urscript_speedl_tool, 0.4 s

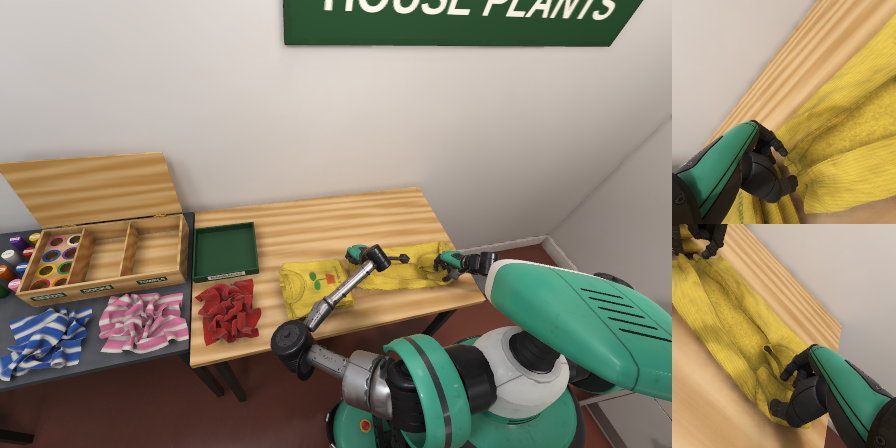R 476 930 576, 2 100 -3, -41 4 91, 18, tips 15 24 124, 16 70 126, 6 44 74, -10 40 66, -21 39 60. L 173 931 583, -12 99 -8, 14 -6 -99, 18, tips 15 -24 125, 15 -70 125, 7 -43 75, -10 -41 66, -21 -39 60. Base. Camera 971, 8 76 64, 99 -10 0

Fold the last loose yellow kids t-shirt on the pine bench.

speedl(in_tool([-0.008, -0.003, -0.035, -0.02, 0.01, -0.27]), a=5) # right
rq_move(207) # right
set_thumb([0.000, 0.000, 0.000]) # right
set_index([0.000, 0.000, 0.000]) # right
set_middle([0.000, 0.000, 0.000]) # right
set_ring([0.000, 0.000, 0.000]) # right
set_little([0.000, 0.000, 0.000]) # right
speedl(in_tool([0.005, 0.023, -0.040, 0.01, 0.06, 0.12]), a=5) # left
rq_move(207) # left
set_thumb([0.000, 0.000, 0.000]) # left
set_index([0.000, 0.000, 0.000]) # left
set_middle([0.000, 0.000, 0.000]) # left
set_ring([0.000, 0.000, 0.000]) # left
set_little([0.000, 0.000, 0.000]) # left
set_base([0.000, 0.000, 0.000])
